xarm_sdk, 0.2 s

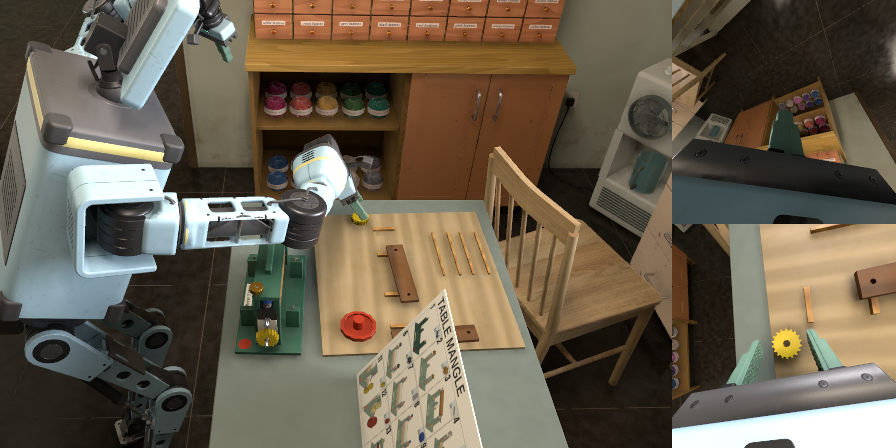R 649 -50 54, 48 -13 -87, -27 -96 0, 61. L 445 387 311, 32 15 -94, -43 91 0, 0. Base. Camera 5 -1207 1128, 34 68 -65, 91 -42 4
right.set_servo_cartesian([649.0, -50.2, 53.6, 180.0, -30.1, -15.6])
right.set_gripper_position(474)
left.set_servo_cartesian([445.1, 387.3, 311.5, 180.0, 20.4, -154.9])
left.set_gripper_position(0)
base.move(0.0, 0.0, 0.0)

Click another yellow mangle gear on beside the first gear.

right.set_servo_cartesian([648.7, -51.6, 49.6, 180.0, -30.1, -15.6])
base.move(0.0, 0.1, 0.0)
